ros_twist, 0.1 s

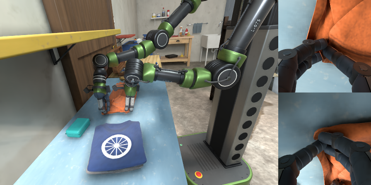R 689 51 20, -3 1 -100, -25 -97 0, 0, tips 0 -5 145, 12 -1 144, -12 5 147. L 571 61 20, 17 -5 -98, -6 -100 4, 0, tips 0 5 146, 12 -5 146, -12 -9 147. Base. Camera 596 661 389, -13 -89 -43, -98 17 -6

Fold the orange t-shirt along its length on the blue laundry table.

right_twist: {linear: {x: -0.002, y: -0.010, z: 0.021}, angular: {x: 0.00, y: 0.00, z: 0.00}}
right_gripper: {position: 0.000}
right_thumb: {thumb_x: 0.000, thumb_y: 0.000, thumb_z: 0.000}
right_index: {index_x: 0.000, index_y: 0.000, index_z: 0.000}
right_middle: {middle_x: 0.000, middle_y: 0.000, middle_z: 0.000}
left_twist: {linear: {x: -0.004, y: -0.009, z: 0.021}, angular: {x: 0.00, y: 0.00, z: 0.00}}
left_gripper: {position: 0.000}
left_thumb: {thumb_x: 0.000, thumb_y: 0.000, thumb_z: 0.000}
left_index: {index_x: 0.000, index_y: 0.000, index_z: 0.000}
left_middle: {middle_x: 0.000, middle_y: 0.000, middle_z: 0.000}
cmd_vel: {linear: {x: 0.000, y: 0.000}, angular: {z: 0.00}}
